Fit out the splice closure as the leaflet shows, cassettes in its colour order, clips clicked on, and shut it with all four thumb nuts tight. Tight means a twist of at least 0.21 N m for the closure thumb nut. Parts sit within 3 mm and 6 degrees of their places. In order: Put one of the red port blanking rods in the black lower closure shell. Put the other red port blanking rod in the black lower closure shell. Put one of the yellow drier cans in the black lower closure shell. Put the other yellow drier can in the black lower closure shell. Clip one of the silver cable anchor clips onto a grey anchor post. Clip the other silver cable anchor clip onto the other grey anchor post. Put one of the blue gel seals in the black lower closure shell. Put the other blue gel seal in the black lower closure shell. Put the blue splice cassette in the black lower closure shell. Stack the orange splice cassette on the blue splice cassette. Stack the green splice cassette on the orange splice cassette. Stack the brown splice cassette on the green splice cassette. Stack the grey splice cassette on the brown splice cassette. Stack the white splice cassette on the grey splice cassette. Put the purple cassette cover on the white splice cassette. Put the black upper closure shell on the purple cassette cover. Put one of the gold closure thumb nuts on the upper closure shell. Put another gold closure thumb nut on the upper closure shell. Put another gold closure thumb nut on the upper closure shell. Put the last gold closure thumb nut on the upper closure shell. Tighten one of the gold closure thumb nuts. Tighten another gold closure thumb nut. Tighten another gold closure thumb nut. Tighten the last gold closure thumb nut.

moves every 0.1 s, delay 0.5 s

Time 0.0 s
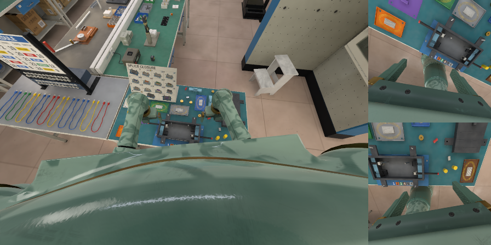C566 R540668325501600499600499510110e561611256 L449668322500600499600500509110e442610250

hold
Le490500501
Le474499504
L500499500e463497507
Le459495510
Le460491512
Le461488515
Le463485517
L500500499e465482519
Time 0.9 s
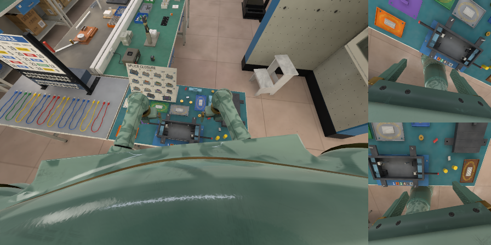C566 R540668325500600499600500510110e561611257 L449668322499600500600501509110e437610251

Le468479521
Le472477522
Le476476523
Le479475524
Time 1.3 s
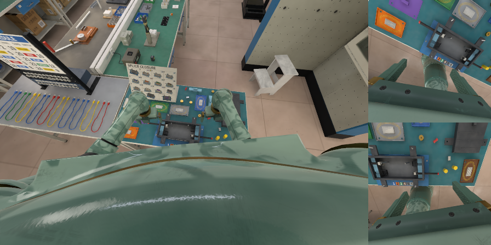C566 R540668325501600499600499510110e561611257 L449667322499600500600501509110e421607256

Le483474524
Le487473524
Le490474522
L499500499
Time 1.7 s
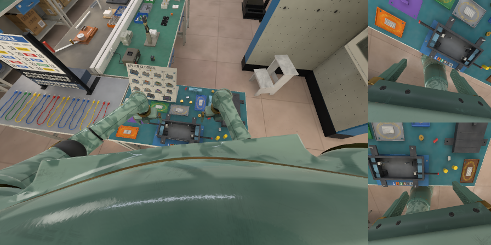C566 R540668325501600499600499510110e561611257 L449668322499600500600501509110e408599265

hold
R500499499
hold
hold
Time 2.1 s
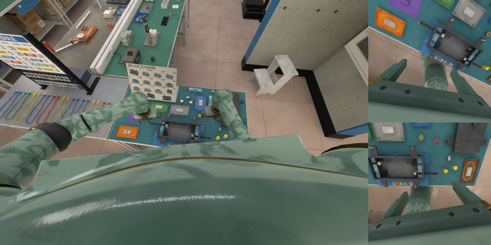C566 R540668325501600499600500510110e561611257 L449668322499600500600501509110e401588275

Re508499503
R500499501e523496509
R500499501e535493515
Re539489519 L501499500
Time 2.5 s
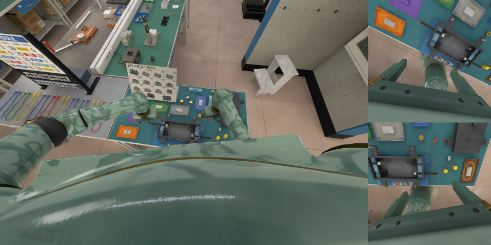C566 R540668325501600499600499510110e561611257 L449668322500600500600501509110e399584278

R500500500e537486521
Re534483523
R499499500e532480525
Re528478526
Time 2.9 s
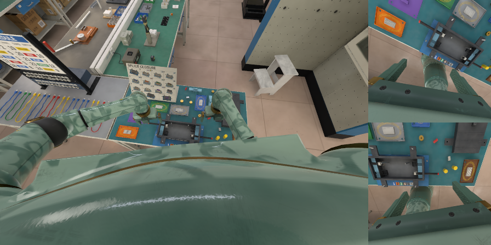C566 R540668325501600500600499510110e565611258 L449668322500600500600500509110e400584278

Re524477526
R500500500500500501500e521476526
Re518475527
Re514475527
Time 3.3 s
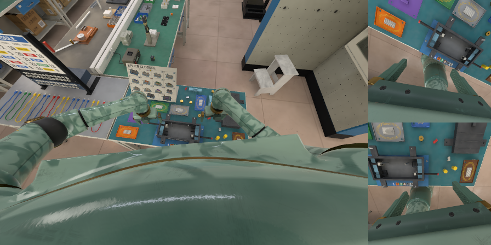C566 R540668325501600500600499510110e580605267 L449667322500600500600500509110e399584278

Re510474526
Re506474525
hold
Re501493507
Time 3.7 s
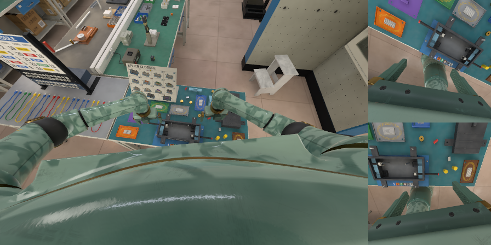C566 R540668325501600500600499510110e591596278 L449668322500600500600500509110e399584278

hold
hold
hold
R500490499500500500460 L500490500
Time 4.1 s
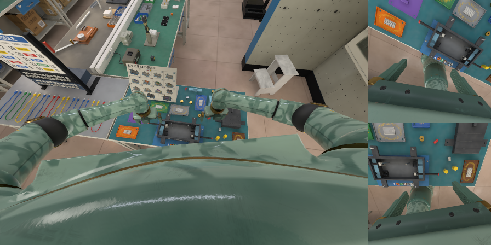C566 R540668325501600500600499510110e595585288 L449668322500600500600500509110e400584278

R500479499500500500460 L500479500
R500470500500499500460 L500469500
R500465499500499500460 L499463499
R500457499500500500460 L500455499e486477508
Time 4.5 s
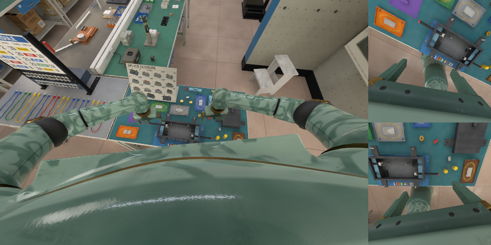C566 R540668325500600499600500510110e595584290 L449668322500600500600500509110e399584278

R500452499500500500488 L500449499499500500500
R501449500499499499500 L499446499499501500500
R505448500499497499500 L497445499499503500500
R518454500500491500500 L485451494499511500500
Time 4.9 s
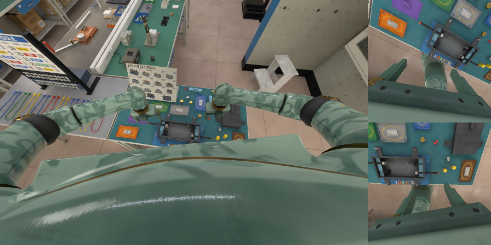C566 R540659325500600500599500510055e598580291 L449658322500600500600500509110e396581279

R532464500500486500500 L472460488499521500500
R544479500499482499500 L460476482499528500500
R551491501499480499500 L453489480500531500500
R554498501500478500500 L451498479500531500500
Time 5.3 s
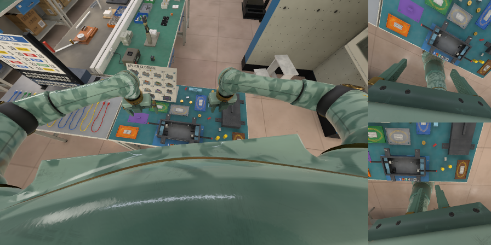C566 R540638325501600500599499511028e603572294 L449636322500600500600500508110e390571282

R554500502500477500500 L454500481500529500500
R555500502500476499500 L459500484499525501500
R555500502500475499500 L464500486499520501500
R555500502500473500500 L469500488500515500500
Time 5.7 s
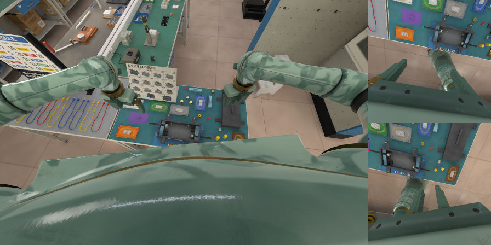C566 R555625325501600500595499532028e614561290 L436622317500600500597500476110e379560277

R554500502500473500500 L475500490500511500500
R554500502501473499500 L486500494
R554500502501473499500 L495500498
R554500502500473499500 L500500500
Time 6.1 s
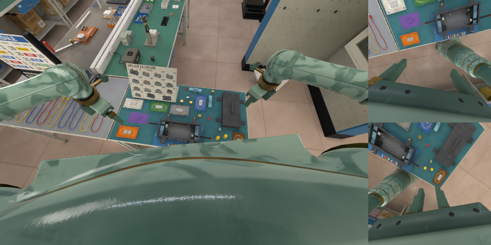C566 R578625326500600500578500562028e625554277 L417622310500600500580500440110e368556260

R555500503500473499500 L500500500500500500500
R554500502501473500500
R554499501501474500500
R554499501500476499500
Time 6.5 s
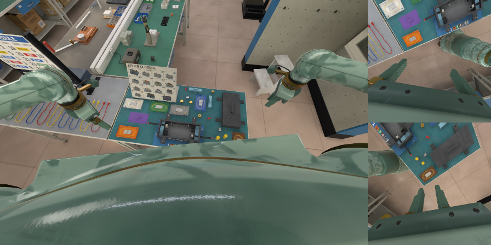C566 R601625326500600500548500588028e631547267 L409622306500600500571500430110e364552252

R552500502500477499500
R549500502501479499500
R546500502501482499500
R541500501500485499500
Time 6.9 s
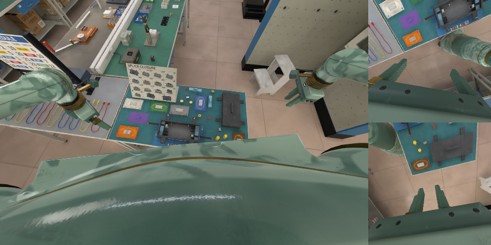C566 R624625327499600500511500599028e633543261 L408622306500600500571500430110e364552251

R535500501500488499500
R530500501500490499500
R524500501500493499500
R514500501500496499500
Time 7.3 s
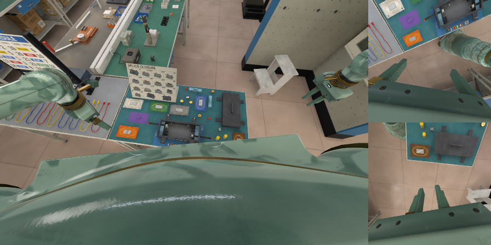C566 R646625327500600500479500598028e633543261 L408622306500600500571500430110e364552251

hold
R500500500
R500500499500500500500
hold
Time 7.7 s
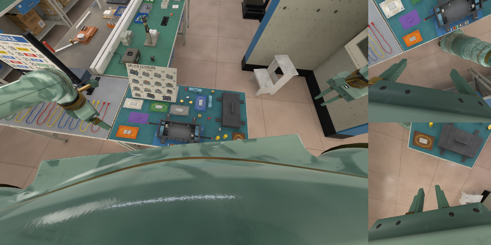C566 R661625328500600500463500593028e631547266 L408622306500600500571500430110e364552251

R500500500
hold
B502501506
B506502516
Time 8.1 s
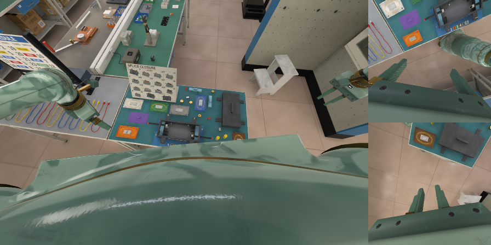C566 R663625328500600500461500592028e631548267 L408622306500600500571500430110e364552251

B510504528
B515506538
B519508549
B521510558
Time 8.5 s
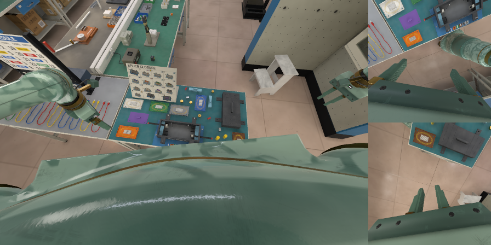C566 R663625328500600500461500592028e630548267 L408622306500600500571500430110e364552252

B524512566
B527512572
B528513577
B529514579
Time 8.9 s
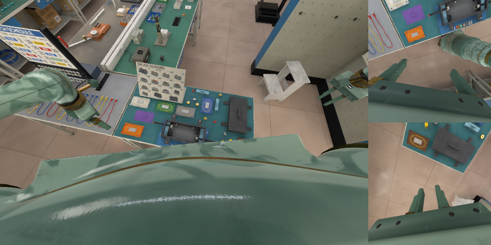C566 R663625328500600500461500592028e630548268 L408622306500600500571500430110e363552252

B529514580
B529514579
B528513576
B527512572
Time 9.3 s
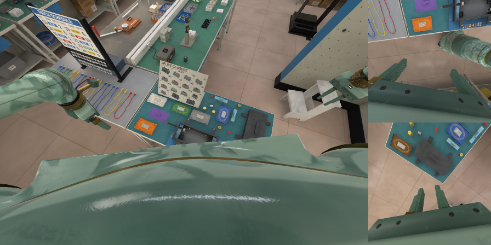C566 R663625328500600500461500592028e632548262 L408622306500600500571500430110e365552254

B524511565
L501499499 B521510557
B518508548
B515506539
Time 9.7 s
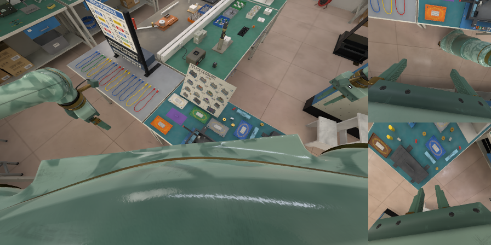C566 R663625328500600500461500592028e632548262 L408622306500600500571500430110e365552253

B510504527
B506503515
hold
hold
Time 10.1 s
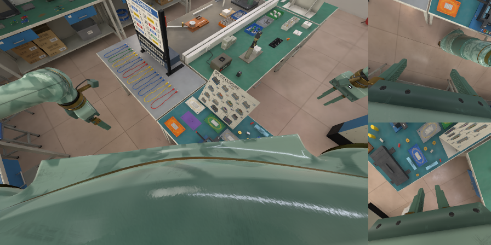C566 R663625328500600499461500592028e632548264 L409622306500600499571499430110e365552252

hold
hold
hold
hold
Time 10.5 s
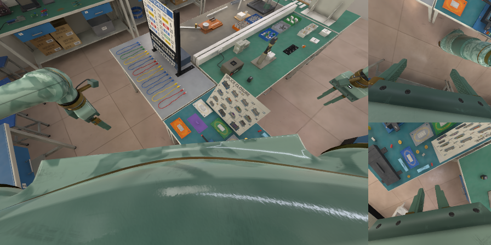C566 R663625328500600500461500592028e631548267 L409622306500600500571499430110e364552251

hold
hold
hold
R500501500 L500501500
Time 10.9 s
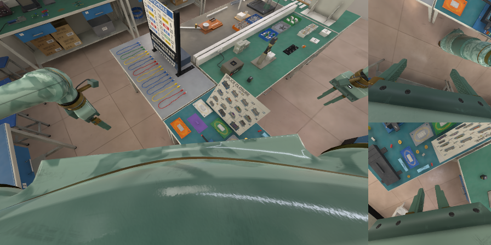C566 R663625328500600500461500592028e630548268 L409622306500600500571500430110e364552252

R500504500e500506500 L500504500e500505500
R500508500e500511499 L500508500e500510499
R499512500e500514499 L500512499e500514499
R499515500e500517499 L500515499e500516500
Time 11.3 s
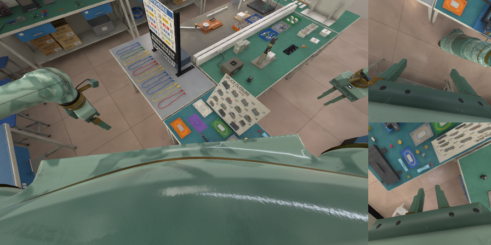C566 R663625328500600500461500592028e630548268 L409622306500600500571500430110e364552252

R500518499e500520499 L500518500e500519500
R500521499e500522500 L500521500e500521500
R500524500e499524501 L500524500e500523500
R500525501e499526501 L500526499e501524500
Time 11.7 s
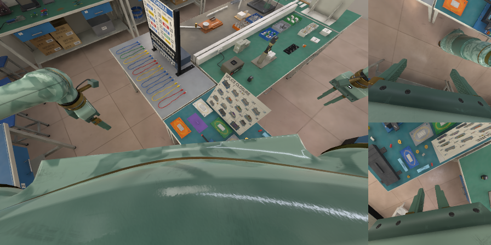C566 R663625328500600500461500592028e630548267 L409622306500600500572499430110e364552251

R500524500e499525500 L500524500e500524499
R500521499e500522499 L500520500e500522500
R500521499e500522500 L499521500e500522500
R500520499e500521500 L499520499e500521500
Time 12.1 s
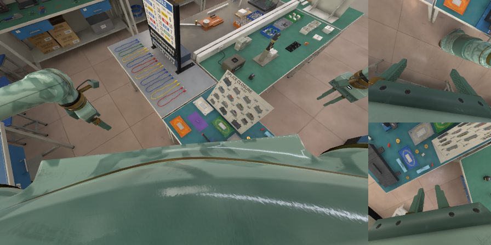C566 R663626328500600500461500592028e630548267 L409623306500600500571500430110e364551251

R500520500e500521500 L500520499e500521500
R500520500e500522500 L500521500e500521500
R500520500e500521500 L500521500e500521500
R500519500e500520500 L500519500e500520500
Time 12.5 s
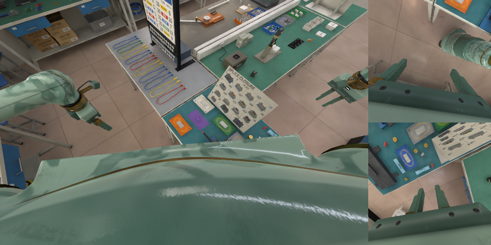C566 R663627328500600500461500592028e630550267 L409623306500600500571500430110e364552251

R500519499e500520499 L500518500e500520500
R500519499e500520500 L500518500e500519500
R500518500e500519500 L500518499e500518500
R500517500e501518500 L500518499e499519500
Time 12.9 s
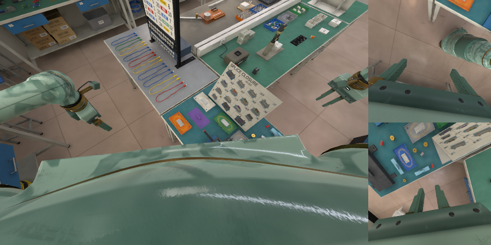C566 R663627327500600500461500592028e630550267 L409624306500600500571499430110e364553251

R500520500e501521500 L500521500e500521500
R500521500e500522500 L500522500e500522500
R500521499e500521500 L500520500e500521500
R500518499e501519499 L500518500e499519500
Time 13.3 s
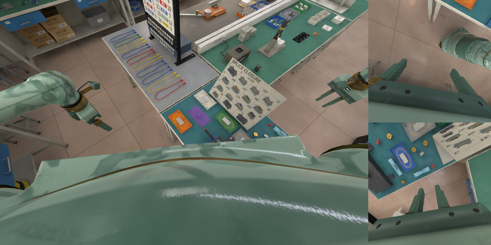C566 R663628327500600500461500592028e630551267 L409624305500600500571500430110e364553251

R500520499e501520500 L500520499e499520500
R500520500e500521500 L500521499e499521500
R500520500e500521500 L500520500e500521500
R500519500e500519500 L499519500e500519501
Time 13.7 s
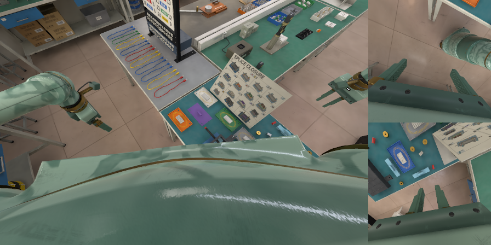C566 R663627327500600500461500592028e630551266 L409624305500600500572500430110e364553250

R500519500e501519500 L500519500e499519501
R500520500e501520500 L500520500e499521501
R499522499e501521500 L500521500e499522500
R499520500e501519500 L499520500e499520500
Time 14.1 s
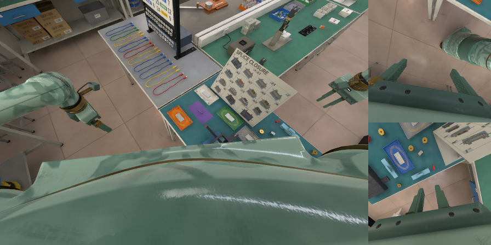C566 R664627326500600500461500592028e630551265 L409624304500600500571500430110e364553250

R500521500e500520501 L500521499e499521501
R500521500e500521501 L500521499e499522501
R500520499e501520500 L500520500e499521501
R500520499e501519500 L500521499e499520501
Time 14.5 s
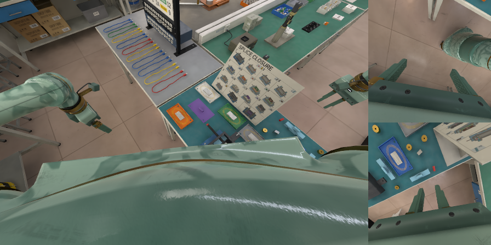C566 R664627325500600500461500592028e631550264 L409623303500600500571500430110e364553249

R500520500e501519501 L500520499e499520501
R500520500e501519501 L500520500e499521501
R500519500e501519500 L500520500e499521501
R500519500e501518500 L500520500e499520501
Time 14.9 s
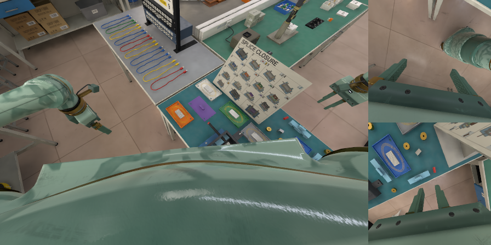C566 R664627324500600500461500592028e631550263 L409623302500600500571500430110e364553248

R500519499e501517500 L500519500e499519501
R500517499e501516500 L500516500e499518501
R500514500e502513500 L500514499e498516501
R500510500e502510500 L500510499e498513501
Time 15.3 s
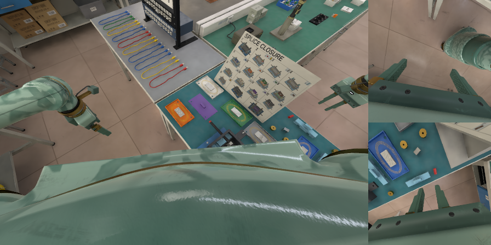C566 R664627322500600500461500592028e632549261 L409623300500600500571500430110e363553246

R500506500e501506500 L499506500e499509500
Re500503500 L500503500
hold
hold
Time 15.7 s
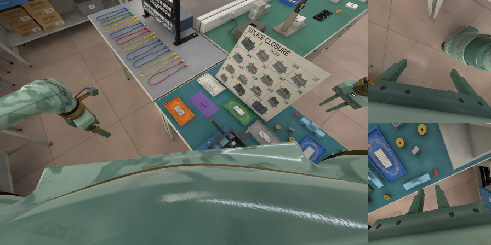C566 R664627320500600500461500592028e632548259 L409623298500600500571500430110e363553245

L500500500
hold
hold
R499506499
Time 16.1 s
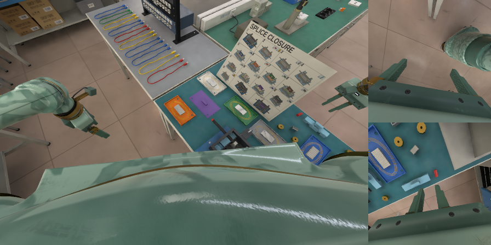C566 R664625319500600500461500592028e633547258 L410621297500600500571500430110e363553244

R499514499
R498521500
R498524500
R498524500
R498522499
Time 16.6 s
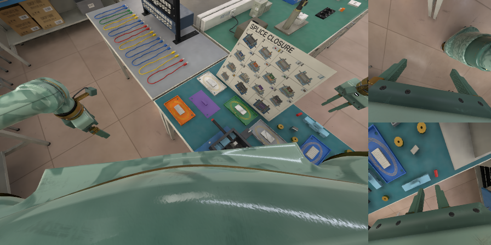C566 R664625319500600500461500592028e633548258 L410622297500600500571500430110e363553244

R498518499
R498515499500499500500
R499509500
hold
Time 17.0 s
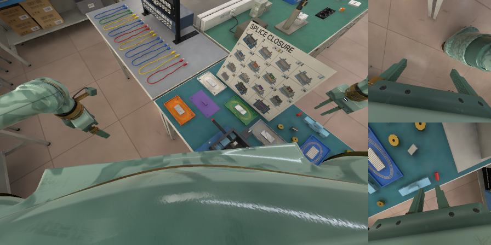C566 R663634319500600500461500592028e631553259 L410622297500600500571500430110e363553244

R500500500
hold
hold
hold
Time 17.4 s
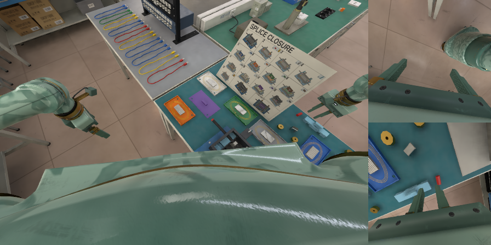C566 R662642319499600500460500592028e629558261 L410622297500600500571500430110e363553244

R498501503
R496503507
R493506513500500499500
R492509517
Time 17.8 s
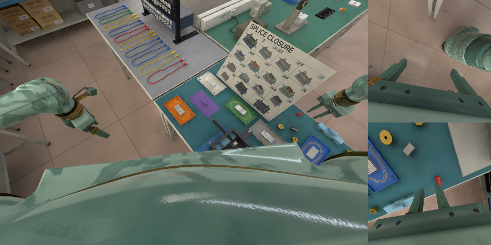C566 R663642319500600500460500592028e629559262 L410622297500600500571500430110e363553244

R493513512
R496515505
R500516500
R500515500501500500500
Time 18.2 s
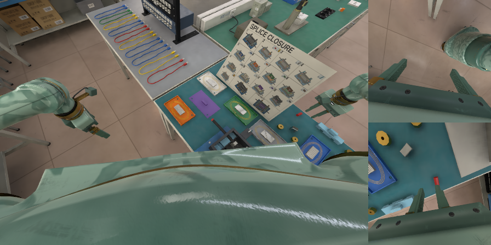C566 R662643321500600500460500592028e628560263 L410622297500600500571500430110e363553244

R500512500
R500508500
R500505500
hold
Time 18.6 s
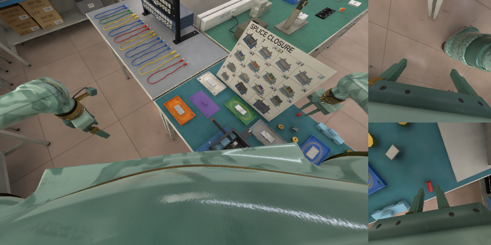C566 R659649325500600500460500592028e624566268 L410622297500600500571500430110e363553244

hold
R501500499500500500472
hold
hold
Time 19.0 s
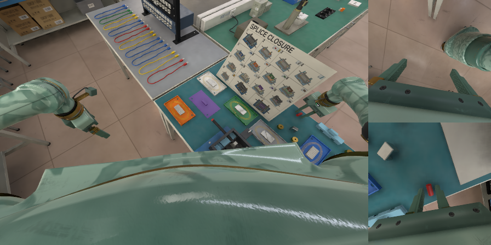C566 R659654325500600500460500592028e621569271 L410622297500600500571500430110e363553244

hold
R500499500
hold
hold
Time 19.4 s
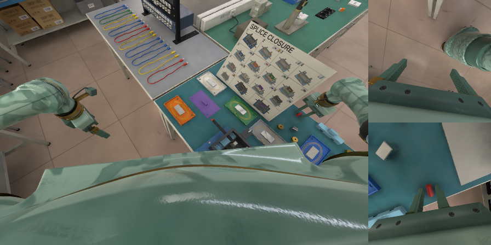C566 R660654325500600500460500592028e621569271 L410622297500600500571500430110e363553244

hold
hold
hold
R501491498
R503481495
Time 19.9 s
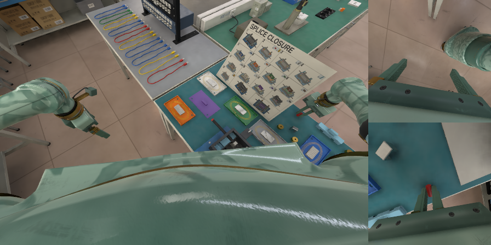C566 R659654325500600500460500592012e621569272 L410622297500600500571500430110e363553244

R507474490
R509469487
R508460488
R506453492
R503449495
R501447498
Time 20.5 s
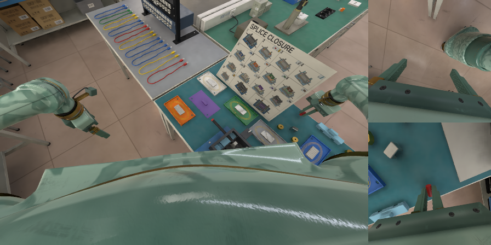C566 R660649324501600500460500592012e623567268 L410622297500600500571500430110e363553244

R500445499
R500445499
R500446499
R500447499
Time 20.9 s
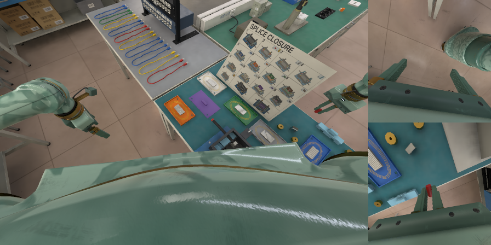C566 R663634320501600501460500592012e631555260 L409622297500600500571500430110e363553244

R499450500
R499453500500500500500
R497460503
R494466507
